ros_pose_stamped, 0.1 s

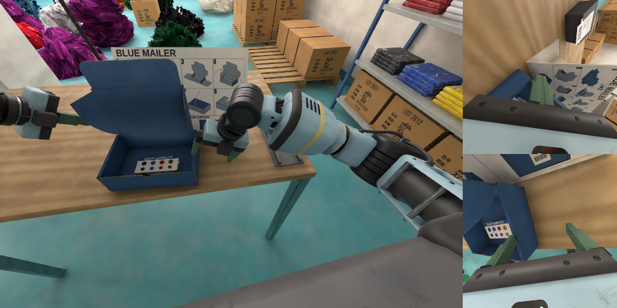R 547 -40 67, 22 36 -90, -12 -91 -39, 100. L 691 302 143, 49 -50 -71, 49 -51 70, 0. Base. Head -13 50. Camera 204 -17 473, 63 -15 -76, -23 -97 0
right_pose: {position: {x: 0.5473, y: -0.0403, z: 0.0674}, orientation: {x: -0.972, y: 0.083, z: -0.098, w: 0.194}}
right_gripper: {position: 0.1005}
left_pose: {position: {x: 0.6908, y: 0.3025, z: 0.1428}, orientation: {x: 0.857, y: 0.348, z: 0.146, w: 0.350}}
left_gripper: {position: 0.0000}
base: {forward: 0.0000, left: 0.0000, turn_left: 0.000}
head: {pan: -0.228, tilt: 0.872}

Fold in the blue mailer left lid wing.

right_pose: {position: {x: 0.5469, y: -0.0408, z: 0.0508}, orientation: {x: -0.978, y: 0.084, z: -0.092, w: 0.168}}
right_gripper: {position: 0.0997}
left_pose: {position: {x: 0.6640, y: 0.2822, z: 0.1398}, orientation: {x: 0.833, y: 0.400, z: 0.165, w: 0.344}}
left_gripper: {position: 0.0002}
head: {pan: -0.231, tilt: 0.872}
